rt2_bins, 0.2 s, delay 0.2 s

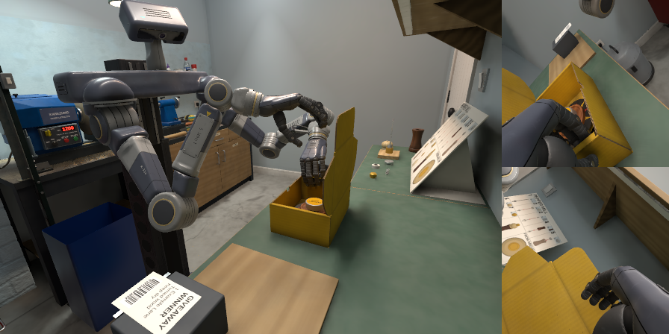R 559 -5 261, 63 11 -77, 60 56 57, 56, tips 15 12 124, 21 83 126, 4 83 125, -13 83 122, -27 83 110. L 518 140 68, 14 -10 -98, 1 99 -10, 6, tips 15 -36 124, 21 -57 125, 4 -58 125, -13 -57 122, -28 -58 110. Base. Camera 764 -605 388, -51 80 -32, 85 52 -6

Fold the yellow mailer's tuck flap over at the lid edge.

0 136 129 142 143 122 106 108 128 128 128 128 128 128 128 128 128 128 128 128 128 128 128 128 128 128 128 128 128 255 128 130 129 128 127 129 128 128 128 128 128 128 128 128 128 128 128 128
